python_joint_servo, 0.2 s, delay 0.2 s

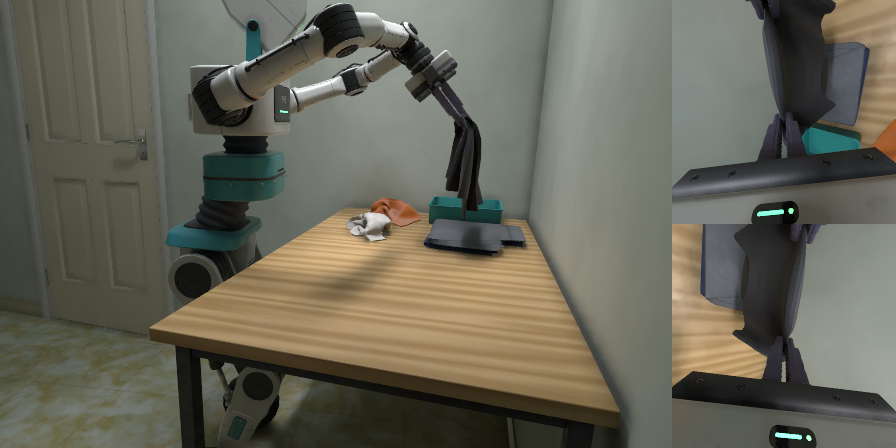R joints 116 15 -96 81 -103 84 -16, 626 -59 1134, 63 -9 -77, 76 -11 64, 7. L joints 110 28 -88 84 76 -76 -40, 651 107 1135, 63 -9 -77, -76 11 -64, 8. Torso joints 342. Base. Camera 411 -1249 1120, -9 97 -22, 100 9 2
right.servo_j([2.033, 0.254, -1.682, 1.409, -1.798, 1.459, -0.273])
right.gripper.move(0.007)
left.servo_j([1.918, 0.487, -1.544, 1.464, 1.334, -1.328, -0.690])
left.gripper.move(0.008)
torso.move(0.342)
base.move(0.000, 0.000, 0.000)

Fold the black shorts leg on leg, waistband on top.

right.servo_j([1.970, 0.083, -1.753, 1.194, -1.968, 1.339, -0.232])
right.gripper.move(0.005)
left.servo_j([1.848, 0.538, -1.582, 1.374, 1.217, -1.095, -0.794])
left.gripper.move(0.005)
torso.move(0.341)
